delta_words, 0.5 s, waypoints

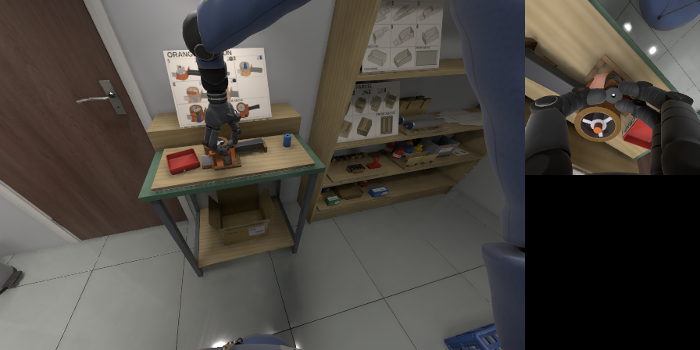R -140 362 563, 0 100 0, -61 0 -79, 15, tips 0 -21 158, 15 17 160, -15 16 160. Base. Camera 451, 0 66 75, 100 0 0

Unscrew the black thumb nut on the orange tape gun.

R up 1 near 1 ccw 60 close 15t500507497i500494498m500495498 B500500500
